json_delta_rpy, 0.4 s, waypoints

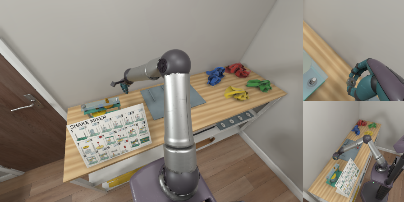R 679 59 205, 0 0 -100, 98 17 0, 20, tips 15 30 124, 24 64 125, 6 65 125, -11 43 56, -22 41 51. Base. Camera 16 125 832, 61 -24 -75, -37 -93 0

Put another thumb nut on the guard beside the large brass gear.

{"arm": {"position": {"x": -48.1, "y": 70.3, "z": 48.8}, "rotation": {"roll": 0.3, "pitch": -0.1, "yaw": 10.2}, "grip": 0.05, "thumb": {"thumb_x": 1.0, "thumb_y": 12.7, "thumb_z": -3.7}, "index": {"index_x": -1.2, "index_y": -7.0, "index_z": -2.0}, "middle": {"middle_x": 0.0, "middle_y": -6.0, "middle_z": -2.0}, "ring": {"ring_x": -0.2, "ring_y": 0.2, "ring_z": -0.3}, "little": {"little_x": 0.4, "little_y": 0.0, "little_z": 0.0}}, "base": {"forward": 0.0, "left": 0.1, "turn_left": 0.0}}
